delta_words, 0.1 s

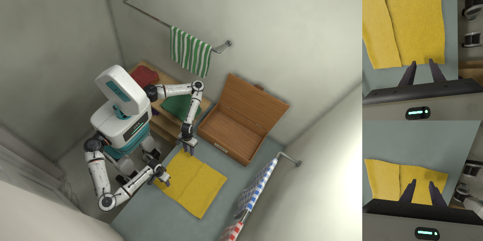R -38 1427 373, 22 97 -11, -78 25 58, 44. L 123 1428 589, 14 97 -22, -77 24 58, 44. Base. Camera 2303, 4 86 51, 100 -5 0

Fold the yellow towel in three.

R left 21 down 6 away 15 tipaway 1 tipleft 3 L left 19 down 5 away 16 tipaway 3 tipleft 2
